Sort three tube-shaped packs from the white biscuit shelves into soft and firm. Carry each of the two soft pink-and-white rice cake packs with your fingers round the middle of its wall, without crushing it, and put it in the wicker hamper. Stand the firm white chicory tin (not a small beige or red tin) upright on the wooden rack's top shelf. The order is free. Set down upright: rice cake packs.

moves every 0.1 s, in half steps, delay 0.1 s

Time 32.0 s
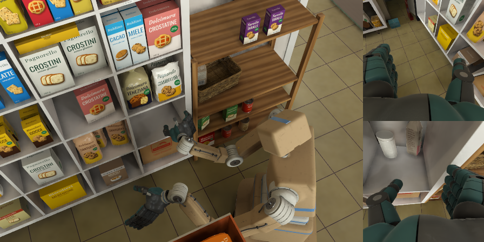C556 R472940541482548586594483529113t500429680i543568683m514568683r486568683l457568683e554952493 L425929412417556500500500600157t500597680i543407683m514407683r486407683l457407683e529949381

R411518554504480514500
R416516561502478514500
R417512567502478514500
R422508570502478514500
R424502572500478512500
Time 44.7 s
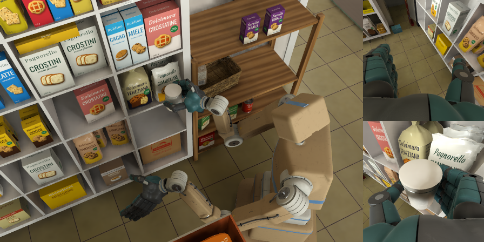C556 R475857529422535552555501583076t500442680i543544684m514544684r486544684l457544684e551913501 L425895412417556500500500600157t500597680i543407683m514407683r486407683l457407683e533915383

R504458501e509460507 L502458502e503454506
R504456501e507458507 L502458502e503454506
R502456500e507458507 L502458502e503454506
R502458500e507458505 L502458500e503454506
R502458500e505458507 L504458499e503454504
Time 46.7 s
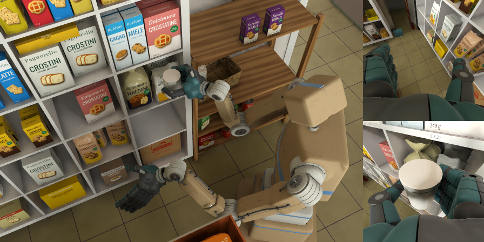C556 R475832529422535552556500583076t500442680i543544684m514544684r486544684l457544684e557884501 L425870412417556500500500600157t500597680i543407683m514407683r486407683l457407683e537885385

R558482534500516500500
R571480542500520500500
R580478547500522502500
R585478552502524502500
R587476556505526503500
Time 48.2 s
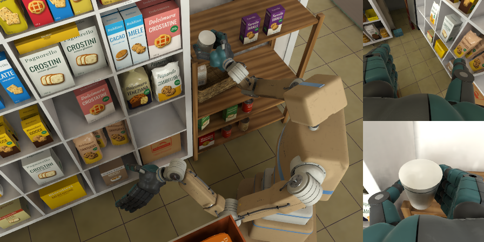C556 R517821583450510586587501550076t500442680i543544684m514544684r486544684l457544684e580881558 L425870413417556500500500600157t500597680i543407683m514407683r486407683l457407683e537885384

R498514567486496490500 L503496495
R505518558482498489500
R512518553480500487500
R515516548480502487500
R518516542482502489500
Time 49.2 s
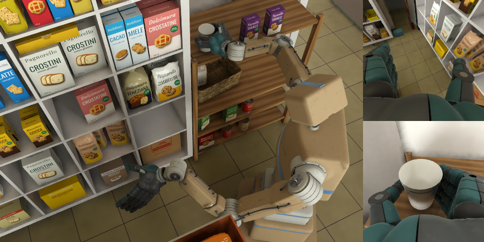C556 R519833607453536581587500550076t500442680i543544684m514544684r486544684l457544684e616840592 L425870413417556500500500600157t500597680i543407683m514407683r486407683l457407683e537885384

hold
R504498499
R504498499
R504496497500500500500
hold
hold
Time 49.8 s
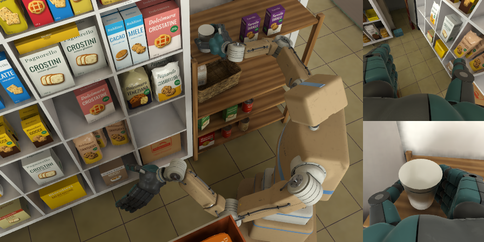C556 R519834607453536581586500550076t500442680i543544684m514544684r486544684l457544684e616842591 L425870413417556500500500600157t500597680i543407683m514407683r486407683l457407683e537885384

hold
R504496499t500515499i500494499m500493499r500494499l500494499
Rt500506500i500497500m500497500r500497500l500497500
Rt500499500i500501500m500501500r500501500l500501500
Rt500499500
Rt500499500i500502500m500502500r500502500l500502500
Rt500498500i500502500m500502500r500502500l500502500
Rt500496500i500505500m500505500r500505500l500505500
Rt500492500i500513500m500513500r500515500l500513500
Rt500493500r500513500
Rt500497500r500509500
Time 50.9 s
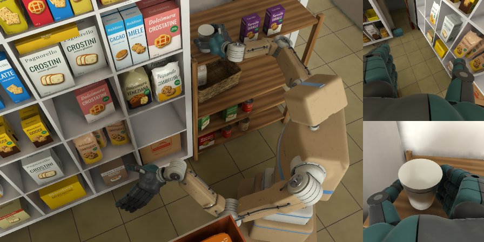C556 R519834607453536581587500550092t500436680i543553684m514553684r486553684l457553684e616842591 L425870413417556500500500600157t500597680i543407683m514407683r486407683l457407683e537885384

Rt500501500r500503500
Rt500503500
Rt500505500
Rt500504500
hold
R506494497t500499500i500503500m500503500r500503500l500503500
R513494482505500503500t500493500i500508500m500508500r500508500l500508500
R525492464509500507500i500508500m500508500r500508500l500508500
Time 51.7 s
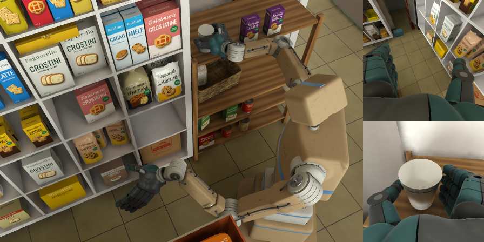C556 R519834607453536581587500550096t500437680i543559684m514559684r486559684l457559684e616842591 L425869413417556500500500600157t500597680i543407683m514407683r486407683l457407683e537885384

R531492453515500508500
R531492453522500509500t500496500
R522494458522500511500
R513496464522502509500
R506496461517506506500
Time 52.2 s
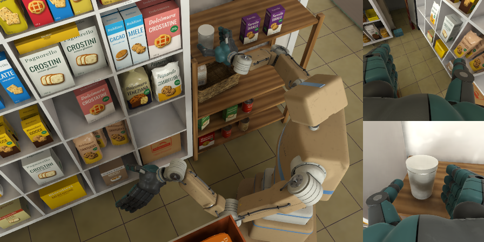C556 R525833596450520584586499551110t500431680i543566684m514566684r486566684l457566684e613857587 L425869412417556500500500600157t500597680i543407683m514407683r486407683l457407683e537885384

R501494453510510502500
R495494440504510497500
R491496427497508494500
R489496411491502491500
R485496401486496488500
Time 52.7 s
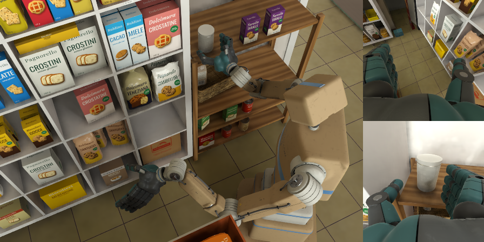C556 R524833582456515588589495545110t500430681i543567684m514567684r486567684l457567684e588890554 L425870413417556500499500600157t500597680i543407683m514407683r486407683l457407683e537885384

R473496401486488490500
R459498405489482492500
R444500413491478495500
R432502423492474499500
R427506430492474501500 L502496502
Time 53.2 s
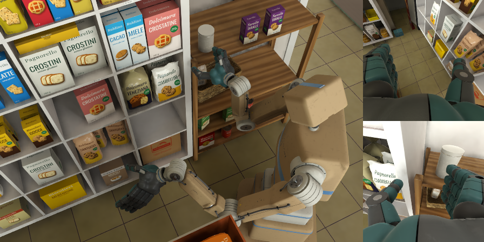C556 R515833557447529580582493557110t500430680i543567684m514567684r486567684l457567684e567893510 L425870412417556500499500600157t500597680i543407683m514407683r486407683l457407683e537885385

R425506432494474501500
R425506432496474501500
R423506435496472501500
R420508441494472501500
R417510448494474501500
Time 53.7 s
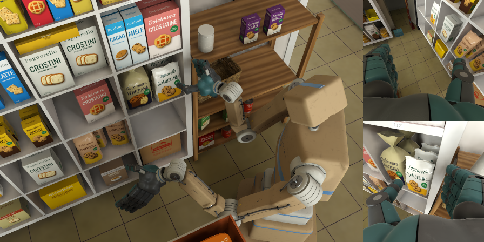C556 R493836538431533564567495575110t500430680i543567684m514567684r486567684l457567684e565891495 L425870412417556500500500600157t500597680i543407683m514407683r486407683l457407683e537885385

R416510452496474503500
R418510454496474503500
R425508457496474501500
R434506463496478501500
R449504471498482500500
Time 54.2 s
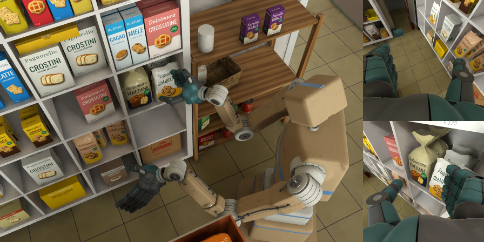C556 R470839524418535545548499588110t500430680i543567684m514567684r486567684l457567684e562888497 L425870412417556500500500600157t500597680i543407683m514407683r486407683l457407683e537885385

R460502478498486500500
R478500489498490500500
hold
R502498502
hold
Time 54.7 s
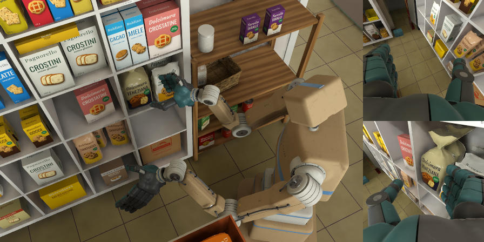C556 R460840518414536536539500592110t500430680i543567684m514567684r486567684l457567684e559886501 L425870412417556500500500600157t500597680i543407683m514407683r486407683l457407683e537885385

hold
hold
R503498504
hold
hold
hold
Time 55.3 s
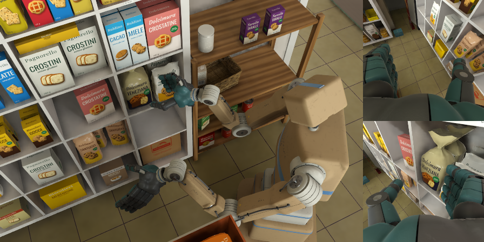C556 R460841519414536536538500592110t500430680i543567684m514567684r486567684l457567684e560886501 L425870412417556500500500600157t500597680i543407683m514407683r486407683l457407683e537885385

R504498501 L502498500
R504502501 L502502502
R502508502e499512504 L502508502e494508503
R502516502e495520505 L504516501e492516503
R502524502e495526507 L502524500e492524501
R502528502e495532505 L502526500500500500500e492528501
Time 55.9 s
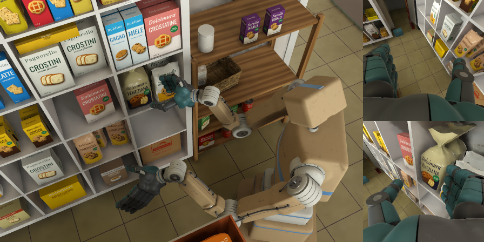C556 R460843519414536536539500592110t500430680i543567684m514567684r486567684l457567684e560889501 L425872412417556500500500600157t500597680i543407683m514407683r486407683l457407683e537887385

R502534502e495538505 L502532502e492536501
R502540502e494542503 L502540502e494540503
R502544502e498546502 L502546502e496544503
R502548500e500548500 L504548501e498546502
R502542500e496546503 L504542501e494542501
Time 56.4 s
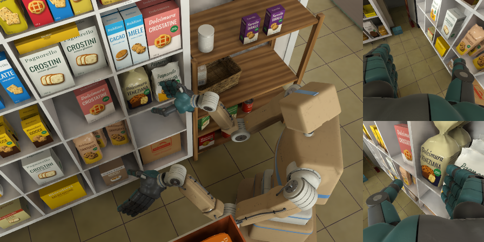C556 R460854519414536536539500592110t500430680i543567684m514567684r486567684l457567684e559900501 L424883412417556500500500600157t500597680i543407683m514407683r486407683l457407683e537898384

R504540499e494544503 L502538500e492540501
R504538501e493542505 L502536500e490538501
R502540502e493542505 L502538502e490540501
R500538502e491542505 L502536502e490540501
R502538500e491542505 L502538502e490542501
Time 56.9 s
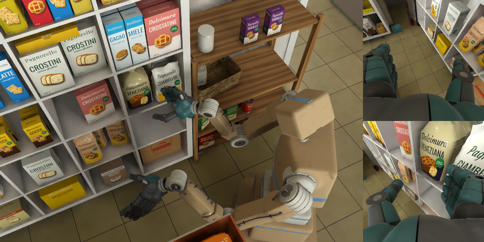C556 R460867519414536536538500592110t500430680i543567684m514567684r486567684l457567684e559913500 L425896412417556500500500600157t500597680i543407683m514407683r486407683l457407683e536911384

R502540500e491544505 L502540500500500500500e492544499
R502538500e491542505 L502538500e490542500
R502540502e491544505 L502538502e490542501
R504538501e491544505 L502536502e490542501
R502540502e491544505 L502540502e490544501
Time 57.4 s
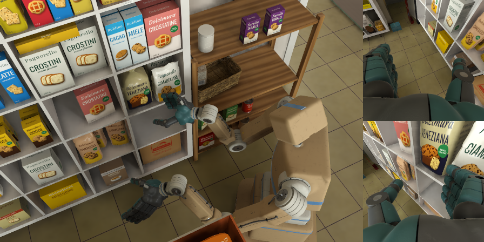C556 R460878519414536536538500592110t500430680i543567684m514567684r486567684l457567684e557925500 L424908412417556500500499600157t500597680i543407683m514407683r486407683l457407683e535924383

R502538502e489544506 L502538502e490544500
R502542502e491546505 L502542502e490546500
R502540500500500500500e491544505 L502538502e490544500
R502538500e489544506 L502538500e490544500
R502540502e491544505 L502538500e490544500
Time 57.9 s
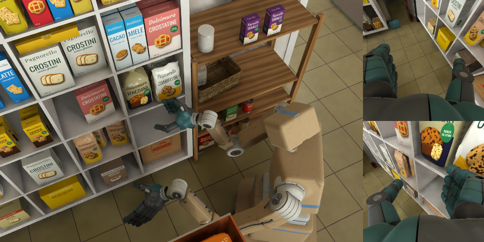C556 R460890519414537536538500592110t500430680i543567684m514567684r486567684l457567684e555938500 L425920412418557500500499600157t500597680i543407683m514407683r486407683l457407683e533937383

R502540502e491546505 L502540500e490544500
R502538502e489544506 L502536502e488544500
R502538500e488544504 L502538502e488544500
R502542502e492548503 L502542502500500498500e490546500
R502540500e490546503 L502540500e490546500
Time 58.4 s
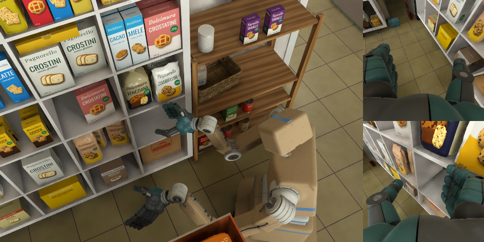C556 R460902519414537536539500592110t500430680i543567684m514567684r486567684l457567684e553950500 L424931412417556500500499600157t500597680i543407683m514407683r486407683l457407683e531949382

R502536500500500500500e487544506 L502534500e488544500
R502538500e487544506 L502534502e490546500
R502540502e489546506 L502538502e490548500
R502538502e489546506 L502540500e492548499
R502536502e488546504 L500536500e492546499
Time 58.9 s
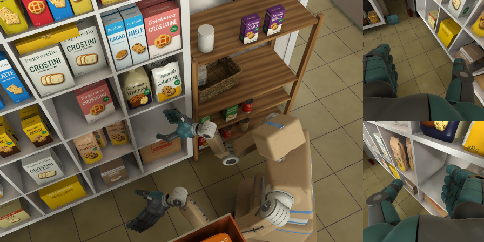C556 R460913519414537536539500592110t500430680i543567684m514567684r486567684l457567684e550963500 L425943412418557500499500600157t500597680i543407683m514407683r486407683l457407683e528962380

R502538502e488546504 L500534502e490546500
R502538502e488546504 L502536502e490548500
R502538500e488546504 L502538502e491548497
R504538499e490548501 L502538500e491548497
R504540499e490548501 L502538500e491548497
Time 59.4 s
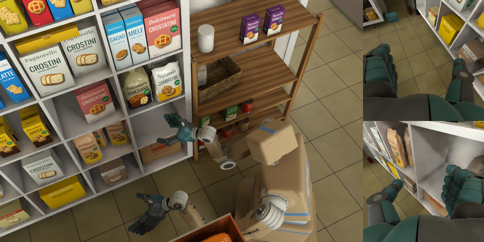C556 R460924519414537536539500592110t500430680i543567684m514567684r486567684l457567684e547975499 L425954412418557500500500600157t500597680i543407683m514407683r486407683l457407683e525974379

R502536502e488546504 L502534502498500502500e490546498
R502534502e488546504 L502532502e490546500
R502532502e486544504 L502532500e487544496
R502528500e483542505 L502528500e483540494
R502524500e477538508 L502520502e479538495
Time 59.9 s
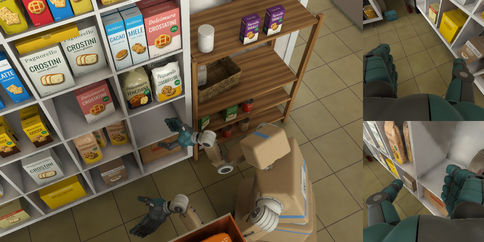C556 R460935519414537536539500592110t500430680i543567684m514567684r486567684l457567684e543987498 L425964412418557500500500600157t500597680i543407683m514407683r486407683l457407683e523987378

R504516501e483530507 L502514502e483528496
R504506501500500502500e493520505 L500506502e492518499
L502498502500500502500
R502498500
hold
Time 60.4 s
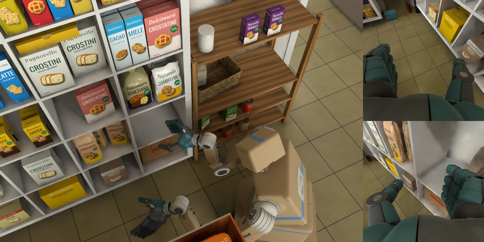C556 R460939519414536536539500592110t500430680i543567684m514567684r486567684l457567684e539993498 L425968412417556500500500600157t500597680i543407683m514407683r486407683l457407683e519993376

hold
hold
hold
R495502519500508500500
R486506543502518500500
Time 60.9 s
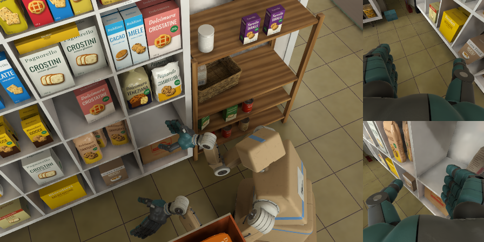C556 R460939519414536536539500592110t500430680i543567684m514567684r486567684l457567684e539993498 L425968412417556500500500600157t500597680i543407683m514407683r486407683l457407683e519993376

R479510562502526500500
R475512573504530499500
R472512581504534499500
R471514587504536501500
R471516587506538501500
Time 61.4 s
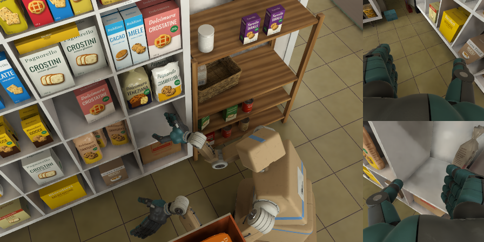C556 R453943538427535559562498578110t500430680i543567684m514567684r486567684l457567684e537992509 L425968412417556500500500600157t500597680i543407683m514407683r486407683l457407683e519993376

R469516590506538501500
R471514589506536501500
R471514589506536501500
R471516589506538501500
R471516591506538501500
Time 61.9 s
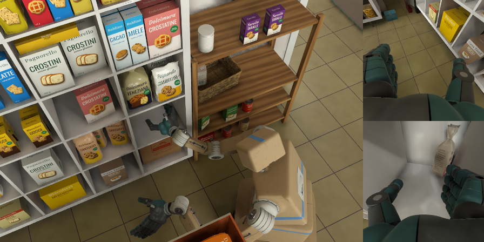C556 R445948562451531582585494553110t500430680i543567684m514567684r486567684l457567684e533987521 L425968412417556500500500600157t500597680i543407683m514407683r486407683l457407683e519993376

R471516591506536501500 L502496500
R473516591504536501500
R475516591504534501500
R477514588506532501500
R481512578506528501500
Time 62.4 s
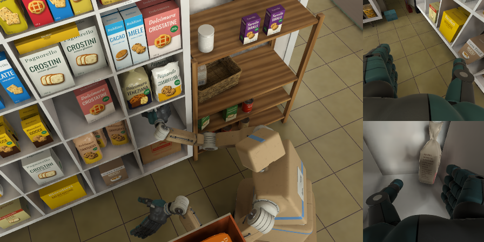C556 R438953588482526595598493521110t500430680i543567684m514567684r486567684l457567684e524973530 L425968412417556500500500600157t500597680i543407683m514407683r486407683l457407683e519993376

R487510563504522501500
R493506548502514502500
R497502531500510502500
R500500516
R503496504500500500500
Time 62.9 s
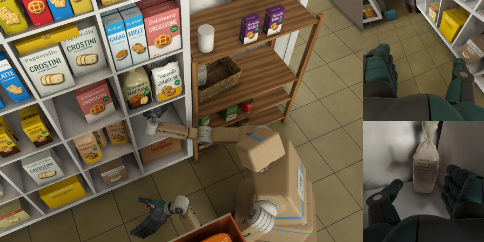C556 R435955602498522597600494503110t500430680i543567684m514567684r486567684l457567684e517959532 L425968412417556500500500600157t500597680i543407683m514407683r486407683l457407683e519993376

hold
hold
R504494516496502501500t500504500i500496500m500496500r500496500l500496500
R505494534492504503500i500499500m500499500r500499500l500499500
R505490546491506505500t500502500
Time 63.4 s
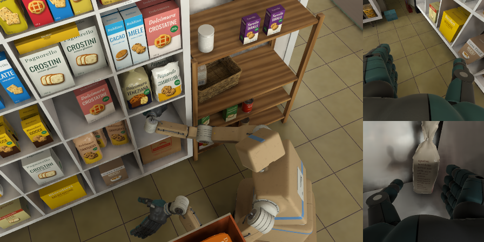C556 R435955604499524597600494502108t500431680i543565684m514565684r486565684l457565684e517957532 L425968412417556500500500600157t500597680i543407683m514407683r486407683l457407683e519993376

R505492548489506506500t500502500i500500499m500500499r500500499l500500499
R507490545489506506500t500508501i500497500m500497500r500497500l500497500
R510490541490506503500t500501500i500501500m500501500r500501500l500501500
R509490533492504503500t500506500i500498500m500498500r500498500l500498500
R510490527492502503500t500498500i500499500m500499500r500499500l500499500
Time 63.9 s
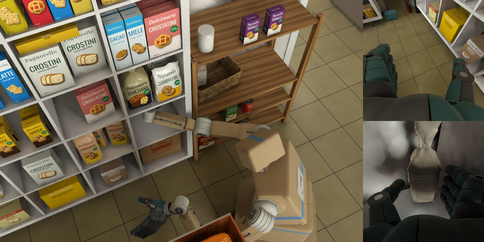C556 R435954617504533594600498496103t500436681i543564684m514564684r486564684l457564684e514944537 L425968412417556500500500600157t500597680i543407683m514407683r486407683l457407683e519993376

R509494519494502503500
R512494514496504501500t500497500
hold
hold
hold
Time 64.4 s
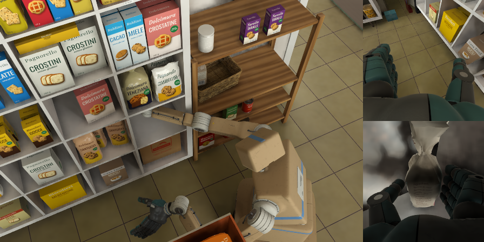C556 R435954621506536593600499494103t500435681i543563684m514563684r486563684l457563684e512930536 L425968412417556500500500600157t500597680i543407683m514407683r486407683l457407683e519993376

hold
Rt500502500i500497500m500497500r500497500l500497500
Rt500507500i500492500m500492500r500492500l500492500
Rt500511500i500488500m500488500r500488500l500488500
Rt500511500i500488500m500488500r500488500l500488500
Rt500511500i500488500m500488500r500488500l500488500
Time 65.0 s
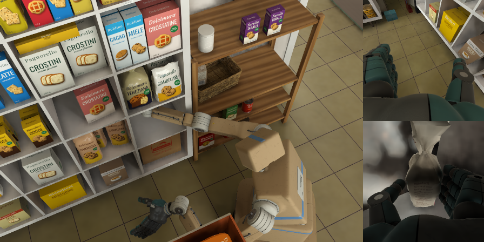C556 R435954621506537593600499494093t500438681i543557684m514557684r486557684l457557684e512930536 L425968413417556500500500600157t500597680i543407683m514407683r486407683l457407683e519993376

R516494496t500511500i500488500m500488500r500488500l500494500
Rt500511500i500488500m500488500r500488500l500503500
Rt500499500i500488500m500488500r500500499
Ri500488500m500501500r500502500
Ri500487500
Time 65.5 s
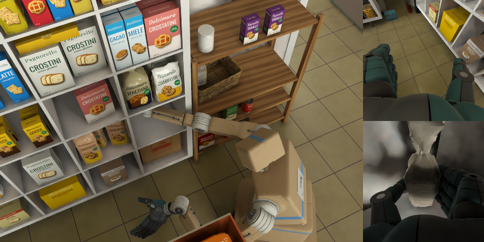C556 R435954621506537593600499494074t500445681i543545684m514545684r486545684l457545684e512931537 L425968412417556500500500600157t500597680i543407683m514407683r486407683l457407683e519993376

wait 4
Rt500500499
Rt500501499i500499499m500499499r500499499l500499499
Rt500504499i500497499m500497499r500497499l500497499
Rt500507499
Rt500506500
Rt500507500i500497500m500497500r500497500l500497500
hold
Rm500496500r500496500
Ri500497500l500497500
R513494494
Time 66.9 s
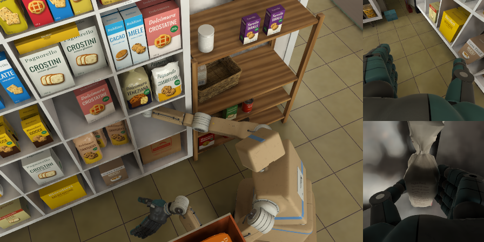C556 R435954621506537593600499494071t500446680i543543683m514543683r486543683l457543683e512931537 L425968412417556500500500600157t500597680i543407683m514407683r486407683l457407683e519993376

R512486488500498502500
R509476478500496502500
R503476467500492500500
R495474452500488500500
R495478442500484500500
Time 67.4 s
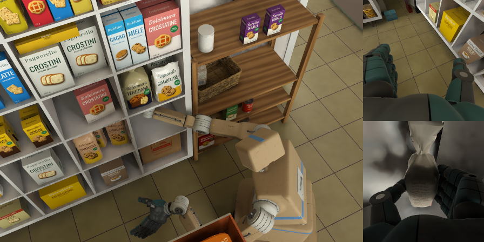C556 R434950616501537593600499499070t500447680i543543684m514543684r486543684l457543684e513939538 L425968413417556500500500600157t500597680i543407683m514407683r486407683l457407683e519993376

R499480438502480502500
R504482431502476502500
R509484426500472500500
R517488425500468500500
R519492422502464500500
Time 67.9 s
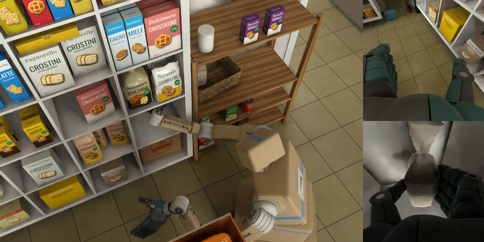C556 R434946598480537591598500522070t500447680i543543684m514543684r486543684l457543684e519958538 L425968412417556500500500600157t500597680i543407683m514407683r486407683l457407683e519993376

R521496424502462500500
R521494426500464500500
R523496426500464500500
R523496426500464500500
R523498426500462500500
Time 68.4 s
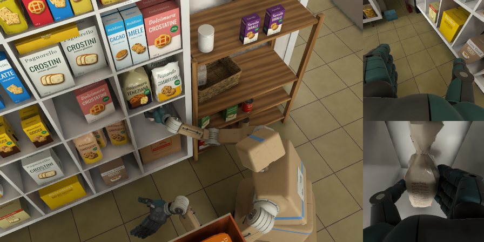C556 R439946577450537578584500554070t500447680i543543684m514543684r486543684l457543684e530976539 L425968412417556500500500600157t500597680i543407683m514407683r486407683l457407683e519993376

R523496426500462500500
R523496426500462500500
R523496426498462500500
R523496426498462500500
R523494426498462500500
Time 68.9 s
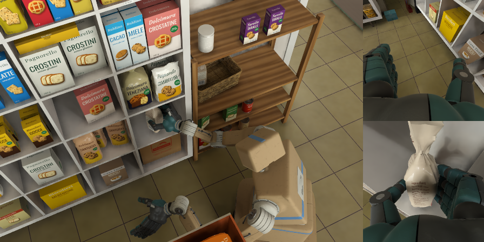C556 R445946557426537556561500580070t500447680i543543684m514543684r486543684l457543684e539986540 L425968412417556500500500600157t500597680i543407683m514407683r486407683l457407683e519993376

R525496425500462500500
R525496423500462500500
R525496423498462500500
R525496425498462500500
R522496432498464500500
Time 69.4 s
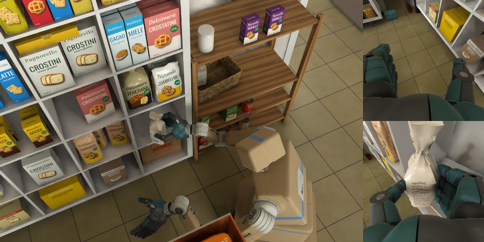C556 R451946536411536528530501595070t500447680i543543684m514543684r486543684l457543684e545990542 L425968412417556500500500600157t500597680i543407683m514407683r486407683l457407683e519993376

R519496438500468500500
R517496451500474500500
R512494462498480500500
R507496477498488498500
hold
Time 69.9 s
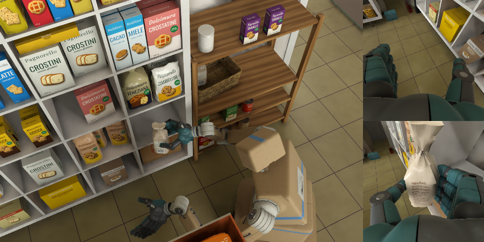C556 R456946522407536506507501600070t500447680i543543684m514543684r486543684l457543684e549991547 L425968412417556500500500600157t500597680i543407683m514407683r486407683l457407683e519993376

R500496498500498500500
hold
hold
R502488500 L502488500
R504474499e503486495 L502474500e503482504
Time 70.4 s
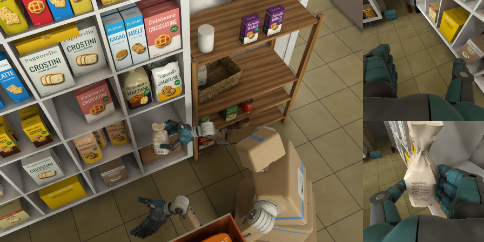C556 R456946521407537505506501600070t500447680i543543684m514543684r486543684l457543684e549991547 L425968412417556500500500600157t500597680i543407683m514407683r486407683l457407683e519993376

R504460499500500502500e511472490 L502460500500500502500e509468505
R504448499e514464486 L502448500e511458506
R504448501e510458486 L502448500e509452509
R502440500e506452489 L502440500e505446507
R502444500e508454487 L502446500500500500500e507450507
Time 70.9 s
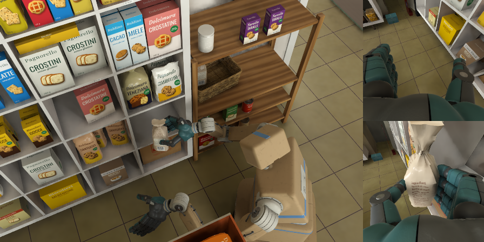C556 R456934521407536505506501600070t500447680i543543684m514543684r486543684l457543684e550981546 L425956412417555500500500600157t500597680i543407683m514407683r486407683l457407683e520983377

R502452500e512462484 L502452500e511454508
R502454500500500502500e514464484 L502456500e513456508
R502454500e514464484 L502456500e513456508
R502456500e512462484 L502456500e511456508
R502456500e510460486 L502456500e511456506
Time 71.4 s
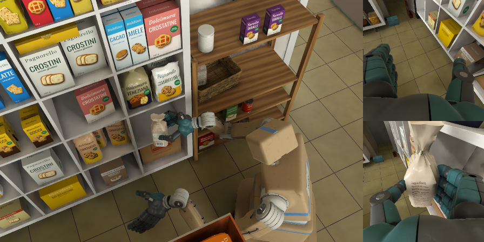C556 R456922521407535505505501600070t500447680i543543684m514543684r486543684l457543684e552969544 L425944412417555500500500600157t500597680i543407683m514407683r486407683l457407683e523970379

R502458500e512462486 L502458498e513458506
R502458500e510460484 L502458498e511456506
R502458500e510462486 L502460500e511458508
R502460500e510462486 L502460502e511458508
R502462500e510462486 L502462500e511458508
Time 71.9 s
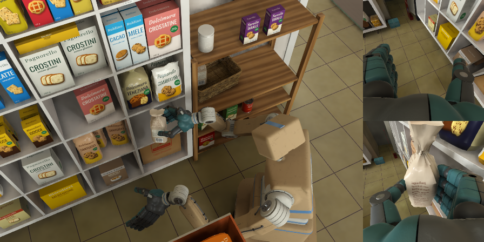C556 R456911521407536505505501600070t500447680i543543684m514543684r486543684l457543684e555958541 L425933412417555500500500600157t500597680i543407683m514407683r486407683l457407683e525958380

R502460500500500500500e508460487 L502462498e509456507
R502466500500500498500e510462486 L502466500e511458506
R500476500e516470483 L500476500500500498500e515464508
Re512486486 Le511480506
L502498500
